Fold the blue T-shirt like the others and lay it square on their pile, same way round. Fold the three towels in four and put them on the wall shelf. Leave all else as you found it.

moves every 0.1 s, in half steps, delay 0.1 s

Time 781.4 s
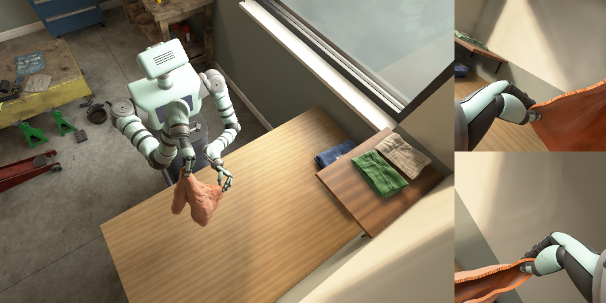C561 R471676329489575435545446429000t512530606i519540605m504541606e435720365 L501765349481520404404515522000t513470606i519458606m504458606e514794456

R487512497496488470500 L517492515512504487500
R487514497496490472500 L515492515512506487500
R487514495494490473500 L517492515512504489500
R487512495494490471500 L519492514512504487500
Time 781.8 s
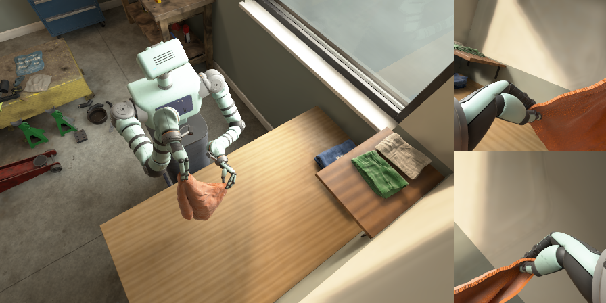C561 R469680328511572432537433435000t512530606i519540605m504541606e429729361 L505764353481531407406521527000t513470606i519458606m504458606e520791458

R487512495494490471500 L517490515512504487500
R489514494496490472500 L517490515514504487500
R489518496497490476500 L520490516514506487500
R489522498500490482500e465538489 L524488519514506487500e541474510
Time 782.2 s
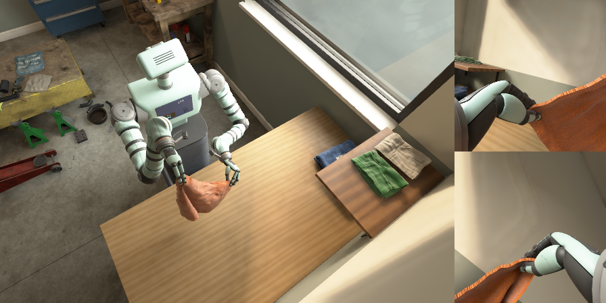C561 R467683326532565431527424441000t512530606i519540605m504541606e421738357 L510763355481542411409527532000t513470606i519458606m504458606e526788459

R490528500506490489500 L534484524517506484500e550468512
R490534500511490496500 L540482526519506482500e550464516
R492536500514492499500 L543480528519506482500e549460520
R492536500514492499500 L543480528519506482500e549458520
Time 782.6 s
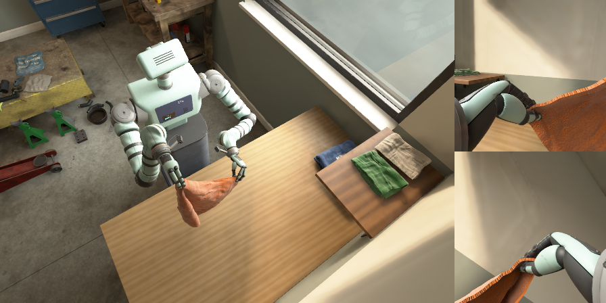C561 R466691325541566437525425439000t512530606i519540605m504541606e416746356 L518761361483555418415534540000t513470606i519458606m504458606e536782462

R490538502514492499500 L541480528519508482500e548456523
R490538500514492499500 L539478529519508482500e544452524
R492538500514492499500 L536476525519506482500e541448520
R490540502514492499500 L535476523520506479500
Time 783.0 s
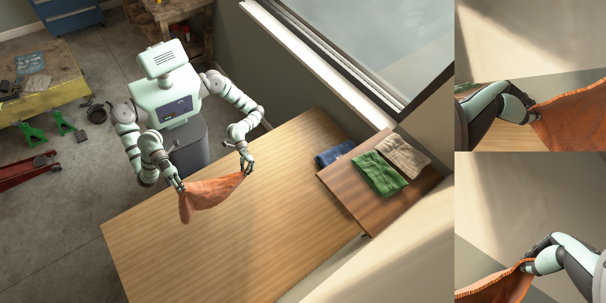C561 R464700325546571447529432433000t512530606i519540605m504541606e415753358 L527757367488568428423539550000t513470606i519458606m504458606e546772468

R491544504514492499500 L531472520522508479500
R491546504514490499500 L526468519522508479500
R491546504515490501500 L524468517520508479500
R491546504516490501500 L524468517520508479500
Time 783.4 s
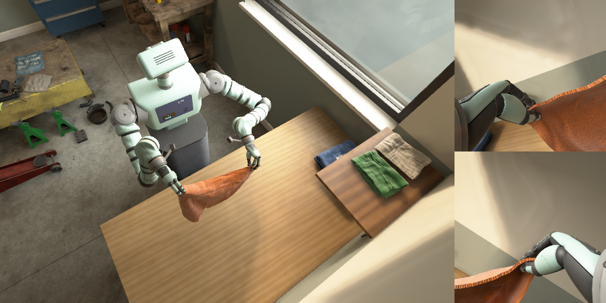C561 R463711326550576458533439428000t512530606i519540605m504541606e413761361 L535752371496580440432542561000t513470606i519458606m504458606e554760470

R493546504516490499500 L524468517522506479500
R493544504514492499500 L522468516522506479500
R491546504514492499500e466530505 L515470511519506482500
R491550506516490499500e451530500 L509474506515506485500
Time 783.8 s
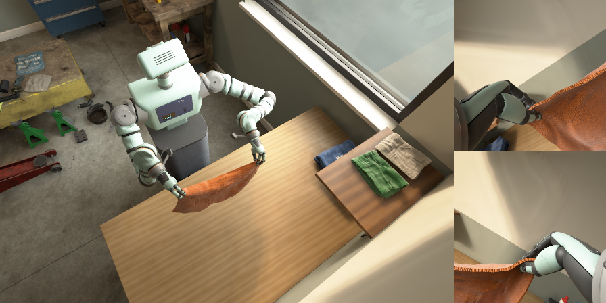C561 R462722327553580471538447424000t512530606i519540605m504541606e411768365 L540746375506588453443541571000t513470606i519458606m504458606e559749471

R493550506516490499500e461530508 L505474505514506487500
R493548504514490499500e475532517 L505474505514506487500
R493550506514490499500 L506474507516506487500
R493546506514492499500 L506476507514504487500
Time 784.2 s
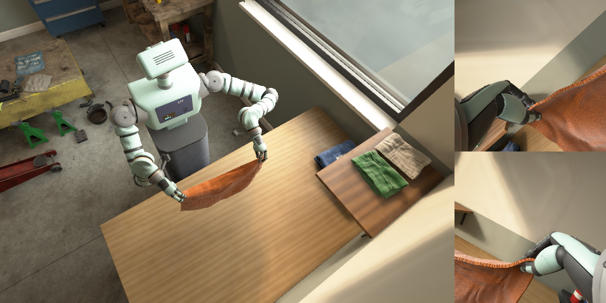C561 R461733329555582484543456422000t512530606i519540605m504541606e403775367 L543741376514592463450539578000t513470606i519458606m504458606e560741470

R495526503508494498500 L503482504508502490500
hold
R498498502 L498496502500500500500
hold
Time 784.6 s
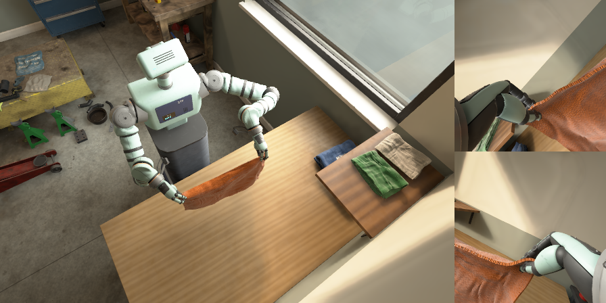C561 R461739329557582490546459421000t512530606i519540605m504541606e400779370 L544739377519593468454537580000t513470606i519458606m504458606e561737468

hold
hold
hold
hold
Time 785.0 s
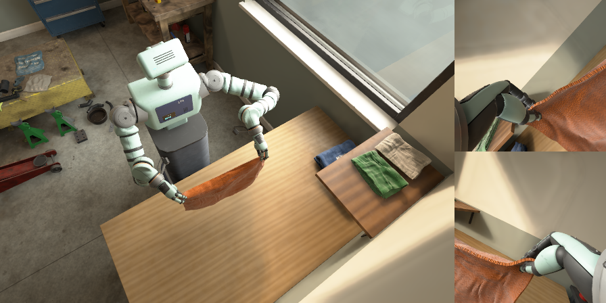C561 R461739329556582490546459421000t512530606i519540605m504541606e401779370 L544739377519593467453537580000t513470606i519458606m504458606e561737468

L496498501
R498498500
L496496501
R498496502
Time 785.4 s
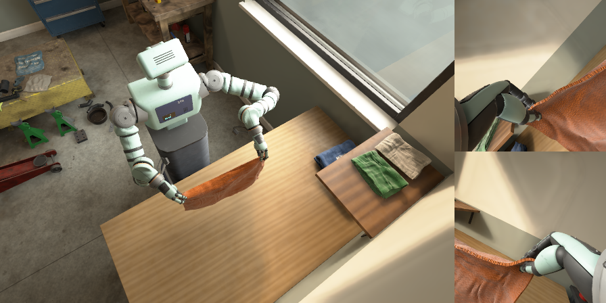C561 R461739329556582490546459421000t512530606i519540605m504541606e400779370 L544739377519593467453537580000t513470606i519458606m504458606e561737468

hold
hold
hold
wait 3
R489516515503500504500 L491514516502500502500
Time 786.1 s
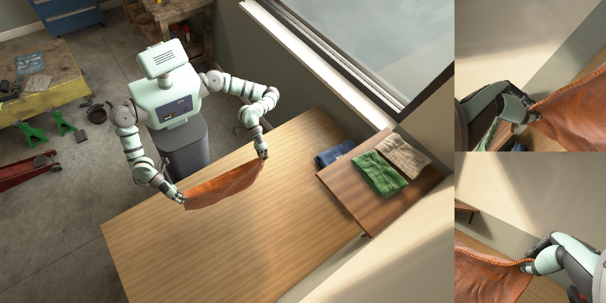C561 R461739329556582490546459421000t512530606i519540605m504541606e401779370 L544739377519593467453537580000t513470606i519458606m504458606e561737468

R479534529507500505500 L482534530504500501500
R477538535509500504500 L479540537505500503500
R477538535507500505500 L479538537505500503500
R476540534507500505500 L481538537505500503500
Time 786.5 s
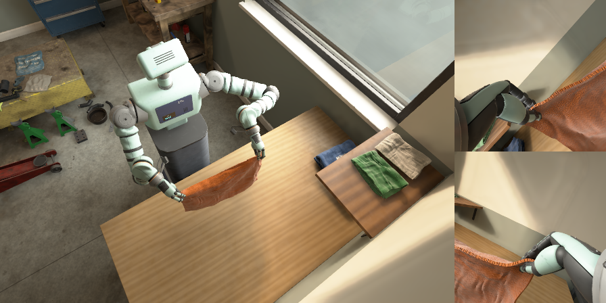C561 R458745334554584494547464419000t512530606i519540605m504541606e397784374 L541745382517594470453535581000t513470606i519458606m504458606e561739472

R477540529507500505500 L482540532505500503500
R487538517505500503500e474522522 L490536519504500501500
R497534505e468516515 L497534505
R499532496502500502500e474514514 L501532496
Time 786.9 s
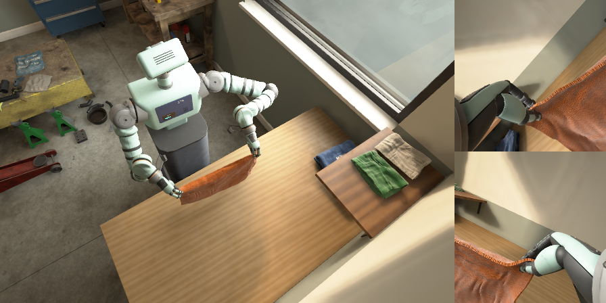C561 R454754340552585497547468418000t512530606i519540605m504541606e392790380 L538754388516595472452532582000t513470606i519458606m504458606e561742478

R502532491 L502530491
R506530489 L506528489502500502500
R509526484502500500500 L509526484
R512520477 L512522479
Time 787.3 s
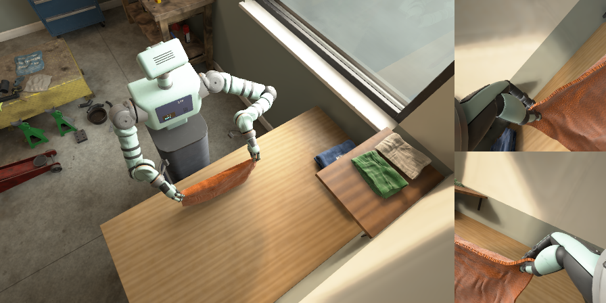C561 R455762338551586498548470418000t512530606i519540605m504541606e388793384 L539762386515595474452530582000t513470606i519458606m504458606e560747478

R515520472502500502500 L513520475502500502500
R515520472 L515518472
R515518472502500502500 L514518470502500502500
R514520470 L516520470
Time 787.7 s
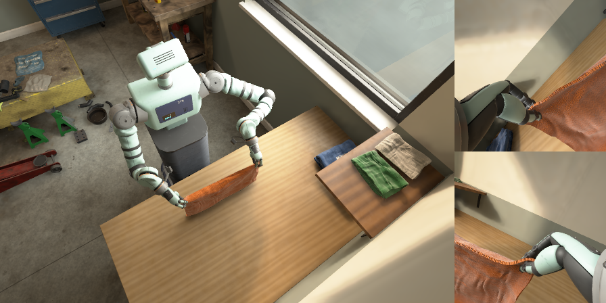C561 R459767333551586500548472417000t512530606i519540605m504541606e389793384 L542767380514596475452528583000t513470606i519458606m504458606e558751475

R516522468502500502500 L518522470502500500500
R517524466 L518524468
R519526465 L519526465500500502500
R521528465502502500500 L521526463500500502500
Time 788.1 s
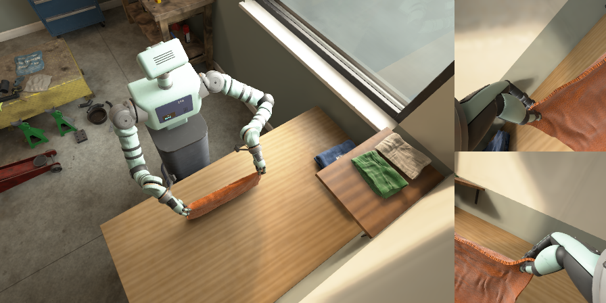C561 R463773325550587502549474417000t512530606i519540605m504541606e391791382 L546773373513596477452527583000t513470606i519458606m504458606e557754470

R521528465502502502500 L521526463502500500500
R519528463500500502500 L519528465502500500500
R519528463 L519528465
R519528465500500500500 L521526465500500500500
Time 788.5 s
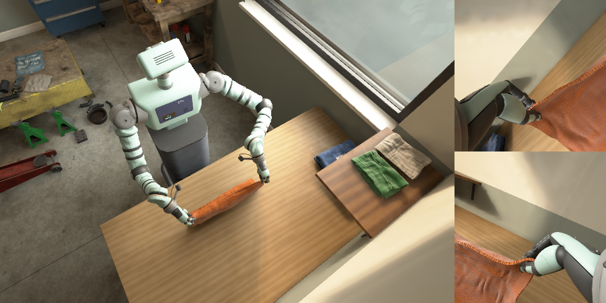C561 R468780317549587503549476416000t512530606i519540605m504541606e393789379 L551780365512597479451524584000t513470606i519458606m504458606e555757465

R519526465 L519526465
R519526463 L519526463
R519526463 L521526463
R519526463 L521526465
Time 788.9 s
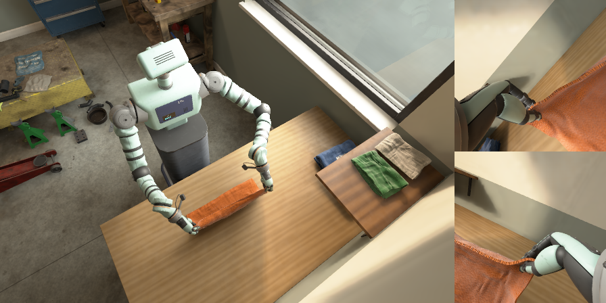C561 R472787308549587503549476416000t512530606i519540605m504541606e396786376 L556787356512597479451524584000t513470606i519458606m504458606e552759458

R519524465 L519526465
R518524470 L516524470
R515522474 L515520474
R512518479 L512518479
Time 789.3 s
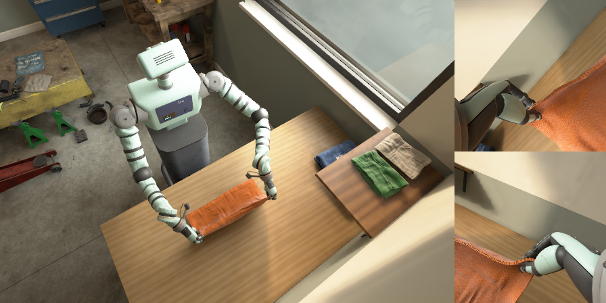C561 R477794300549587503549476416000t512530606i519540605m504541606e399782373 L561794348512597479451524584000t513470606i519458606m504458606e548760452

R509514482 L509516484
R504508491 L504506491
hold
L498496502
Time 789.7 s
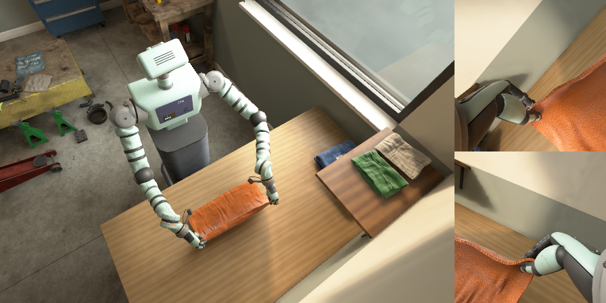C561 R480798296549587503549476416000t512530606i519540605m504541606e402780371 L563798344512597479451524584000t513470606i519458606m504458606e546760448

hold
hold
R498496500
hold
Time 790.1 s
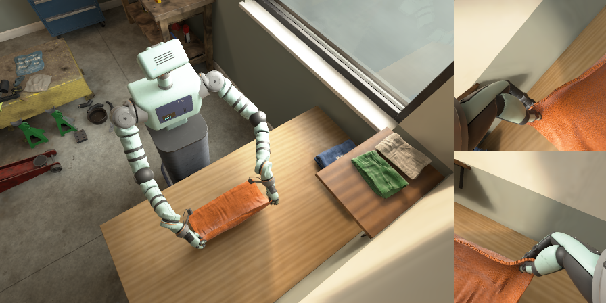C561 R480798296549587503549476416000t512530606i519540605m504541606e402780371 L563798344512597479451524584000t513470606i519458606m504458606e546760448

hold
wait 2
R493502514496502499500 L492502512496500499500
R486506523492502500500 L486506521493500495500
R483508528489500498500 L483508528491500494500
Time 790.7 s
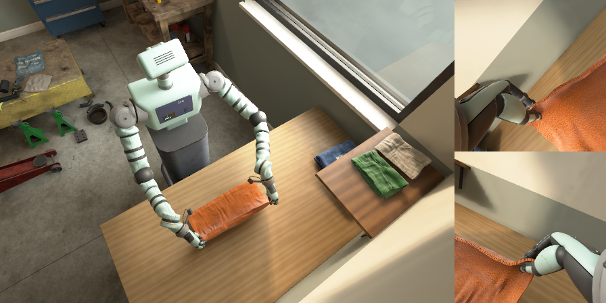C561 R479798297549587502548474416000t512530606i519540605m504541606e401781372 L563798344512597478451525584000t513470606i519458606m504458606e546761449

R483510528489500498500 L484510530491500494500
R482512530489500496500e466526523 L480514531491500496500
R481516535489500494500e461528527 L478516533491500494500
R479518535491500494500 L479516535489500494500
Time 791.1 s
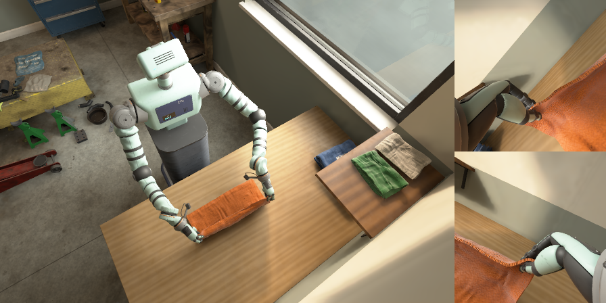C561 R476801303550586494547467418000t512530606i519540605m504541606e395788378 L559801350516594471453533581000t513470606i519458606m504458606e547767457

R479516535491500494500 L479516535489500494500e496524540
R479516535489500494500 L479516535491500494500
R479518535490500492500 L480518533491500494500
R480520533491500494500 L480520531491500494500
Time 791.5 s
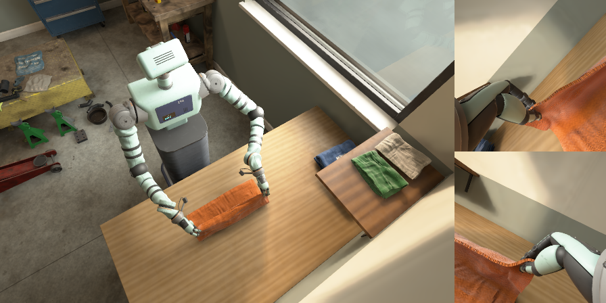C561 R472805310554583487545458421000t512530606i519540605m504541606e388794387 L555805358521591464454542578000t513470606i519458606m504458606e546773466

R480522531491498494500 L480522531491500494500
R482522530491498494500 L480522533491500494500
R482522530491500494500 L480522531491500494500
R482522530491500494500 L481522528491500494500
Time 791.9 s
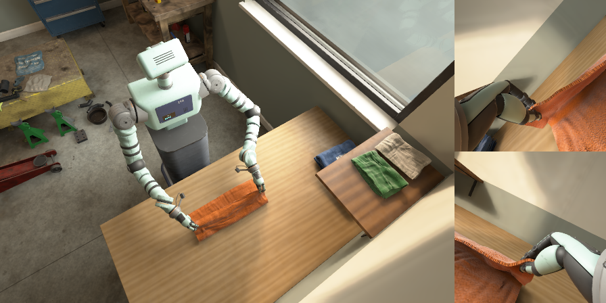C561 R468810317558579481544450425000t512530606i519540605m504541606e382799395 L551810364525587457456550575000t513470606i519458606m504458606e542779475

R483522528493500495500 L483522528491500496500
R484520522493500495500 L486522523493500495500
R488520519493500495500 L488520519495500497500
R490520519495500497500 L490520519495500497500
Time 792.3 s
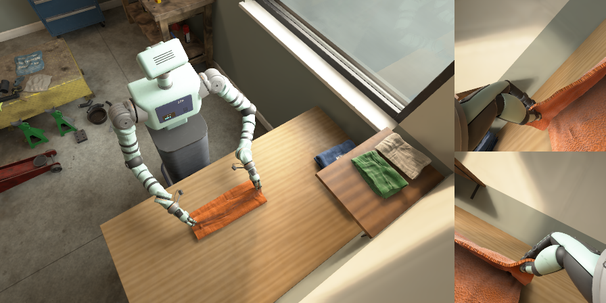C561 R464815322561576476541444428000t512530606i519540605m504541606e377801401 L548815370528583451458556571000t513470606i519458606m504458606e537785482

R488520519495500497500 L490520519493500495500
R488518519493500497500 L488520519493500495500e483512518
R489518517493500497500 L487516517495500497500e487510515
R494510509 L492508512
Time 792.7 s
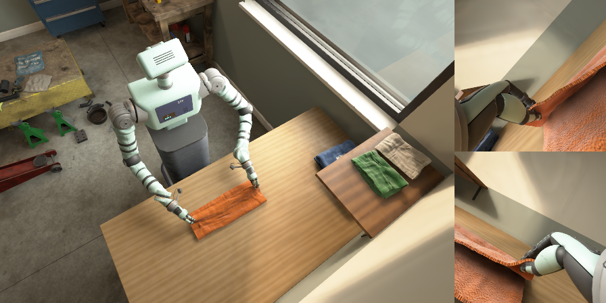C561 R462820326562573473540440431000t512530606i519540605m504541606e373802405 L546820374530580448460560569000t513470606i519458606m504458606e533788486

R497502505 L497502505498500500500
L500498500
hold
hold
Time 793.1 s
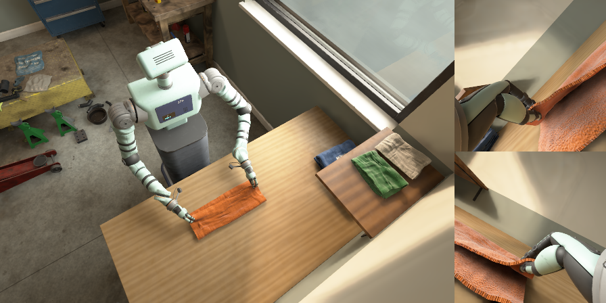C561 R461822327563572471540439432000t512530606i519540605m504541606e372802406 L545822375531579446460562568000t513470606i519458606m504458606e531790487

hold
hold
L500496502
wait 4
R497502505 L495502507
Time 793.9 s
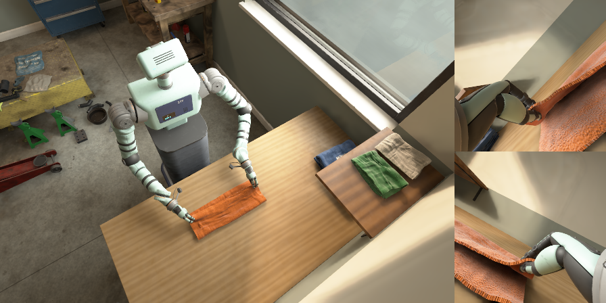C561 R462822327563572472540439432000t512530606i519540605m504541606e372802406 L545822375531579446460562568000t513470606i519458606m504458606e531789487

R496506509498500498500 L492506512500500498500
R494506509 L493506514498500498500
R494504509498502500500 L491506514
R494504511496502501500 L491506514498500498500
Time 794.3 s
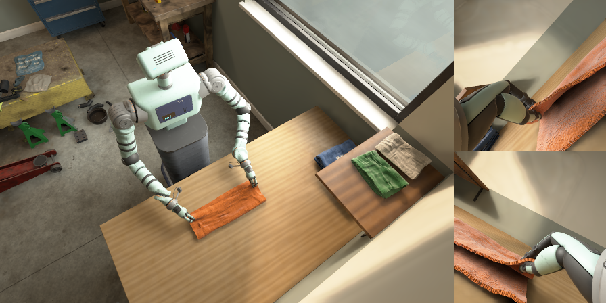C561 R461823328563572471539438432000t512530606i519540605m504541606e371802407 L544823377531578446461562568000t513470606i519458606m504458606e530790489

R494506511 L492506512
R494508509498500500500 L492508512
R496506509498502500500 L491506514498500498500
R496506509498502500500 L491506514
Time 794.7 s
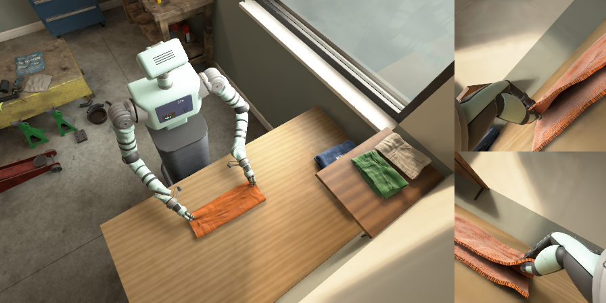C561 R460825330563571469539437433000t512530606i519540605m504541606e371802410 L543825379532577445461563567000t513470606i519458606m504458606e528792492

R494506509 L493506514
R495502507498500500500 L495502507
hold
hold
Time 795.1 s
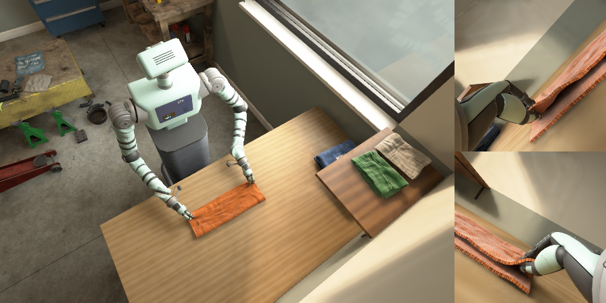C561 R459827332562571467539436434000t512530606i519540605m504541606e371803412 L541827382532577444461564566000t513470606i519458606m504458606e526793494

hold
hold
hold
R500498502
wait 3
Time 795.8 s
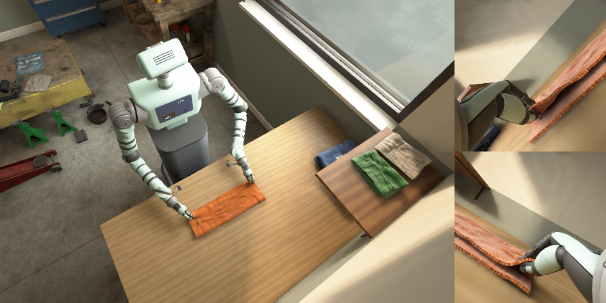C561 R459827332562571467539436434000t512530606i519540605m504541606e371803412 L541827382532577445461564566000t513470606i519458606m504458606e526793494

R498496500t503523491i498489495m500494497 Lt501478491i497514494m499505497
R500494500t502507497i499504500m499507500 L498494502t500493497i499499499m499493499
R500492500t501488499i500521501m499521500 L500492500t499512499i500482501m499480501
R498492500t502482499i502525501m499525500 L500492500t499517499i499478501m500477500
R498494500t502479499i501524499m500519499 L500492500t500520499i499476498m501481499
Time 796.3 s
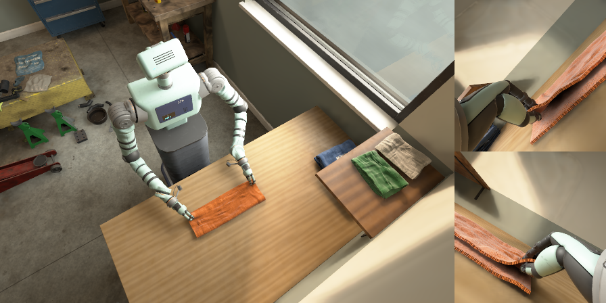C561 R460826332562571467539436434011t512527605i517550606m504553606e371803412 L542826381532577445461564566012t513473605i519451607m503446606e526792494

R500494500t500488499i500512499 Lt500512500i499487498m501491499
R500492500t500496500i500504499 L500494500t500504500
R500492500 L500492500t500501500
R500494500 L500492500
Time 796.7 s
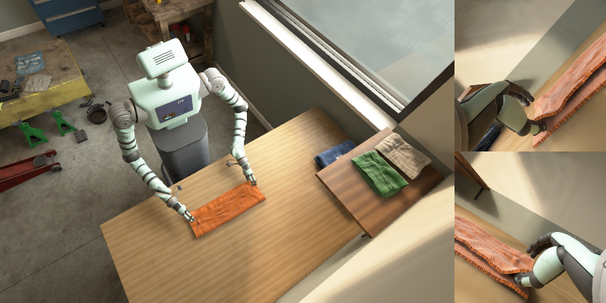C561 R460825332562571467539436434042t513512604i518567605m504567605e371803412 L542826381532577445461564566042t513488605i518433605m504433605e526792494

R498492500 L498492500
R495490503 L496490503
R493490507 L495490507
R492488510 L494488509
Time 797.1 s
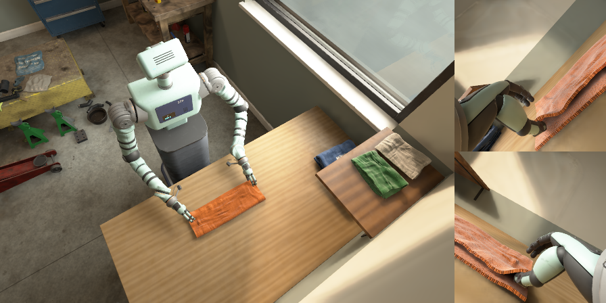C561 R459824332562571467539436434042t513512605i518567605m504567605e371803412 L542824381532577445461564566042t513488604i518433605m504433605e527792494

R492488510 L492488512e506494509
R491488508 L492488510
R491488508 L494488509
R491482508500502502500 L496482509
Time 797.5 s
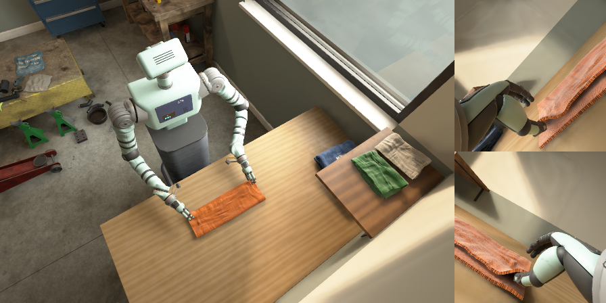C561 R458822334562571467539436434042t513512605i518567605m504567605e370803414 L540822384532577445461564566042t513488604i518433605m504433605e527791496

R493478507501502504500 L495476507
R493474507499504506500 L495474507502500502500
R493470506500506508500 L495470507505500503500
R493468506502506508500 L495468505505500503500
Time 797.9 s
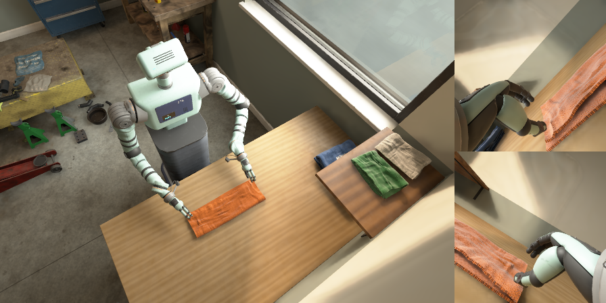C561 R456818335559573466539437433042t513512605i518567605m504567605e371804418 L540818385532577445461563567042t513488604i518433605m504433605e529790498

R493468506502506508500e510502510 L495468505505500503500
R493468506500506508500e502500502 L497468505504502501500
R493470504500504508500e502500500 L495470505504502501500
R495480503e502500500 L497482505502500502500
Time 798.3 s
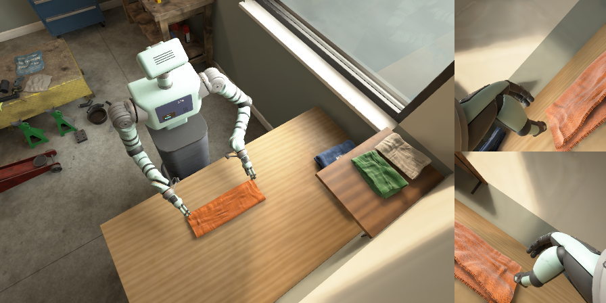C561 R455811336552578464540441430042t513512605i518567605m504567605e374804421 L539811386530580448460560570042t513488604i518433605m504433605e532787498

L498492502
R498496502500502500500
R498498500
R498498500
